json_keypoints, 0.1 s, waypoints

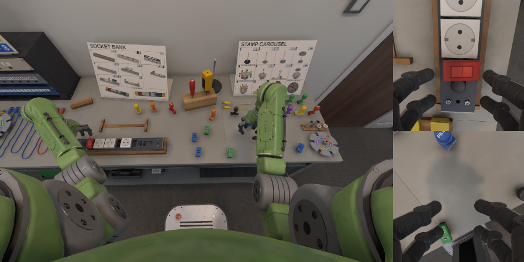R 466 -257 126, 0 0 -100, -51 -86 0, 39, tips 18 -28 146, 18 27 147, -18 27 147, -18 -28 147. L 453 531 86, 4 1 -100, -100 0 -4, 58, tips 18 37 147, 18 -37 147, -18 -36 146, -18 36 146. Base. Camera 99 0 794, 49 -1 -87, -2 -100 0
{"right": {"points": [465.3, -256.8, 245.7, 480.6, -231.7, 125.7, 450.5, -282.3, 125.8], "thumb": [18.4, -27.6, 146.5], "index": [18.4, 27.3, 147.1], "middle": [-18.4, 27.0, 147.0], "ring": [-18.4, -27.7, 146.9]}, "left": {"points": [448.8, 530.3, 205.4, 414.2, 531.3, 84.1, 492.2, 531.6, 86.9], "thumb": [18.2, 36.7, 147.0], "index": [18.4, -37.3, 147.0], "middle": [-18.4, -36.3, 146.5], "ring": [-18.4, 36.3, 146.2]}, "base": [0.0, 0.0, 0.000]}

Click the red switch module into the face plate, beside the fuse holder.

{"right": {"points": [465.5, -256.7, 245.7, 480.7, -231.6, 125.7, 450.9, -282.2, 125.7], "thumb": [18.3, -27.0, 146.4], "index": [18.4, 27.3, 147.0], "middle": [-18.4, 27.1, 147.0], "ring": [-18.4, -27.8, 146.8]}, "left": {"points": [450.0, 528.3, 207.4, 424.0, 531.4, 86.6, 483.2, 531.6, 88.4], "thumb": [18.2, 25.9, 146.4], "index": [18.4, -26.6, 146.4], "middle": [-18.4, -26.1, 146.5], "ring": [-18.4, 26.1, 146.2]}, "base": [-0.1, -0.8, 0.000]}
